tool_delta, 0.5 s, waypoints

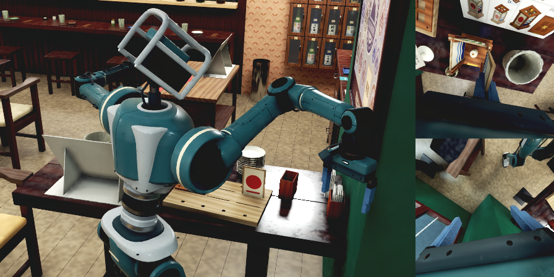R 363 598 979, 0 100 0, -63 0 78, 110. L -332 764 1958, 0 100 0, -98 0 22, 3. Base. Camera 1800, 1 41 91, 100 -3 0

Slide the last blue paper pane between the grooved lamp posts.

R500500500 L500500589500500500497 B500500500
